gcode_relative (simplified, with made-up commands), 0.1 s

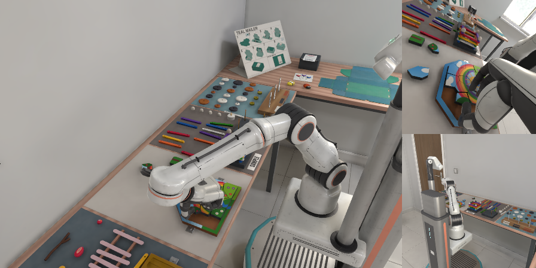R 408 373 25, 7 -10 -99, -30 -95 8, 19, tips 24 38 155, 24 95 157, 9 61 105, -14 57 94, -30 55 84. Camera 87 960 787, 38 -73 -57, -89 -46 -1

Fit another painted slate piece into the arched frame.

G91 G1 X-0.3 Y-10.2 Z5.4 A0.0 B0.0 C1.9 S22.7
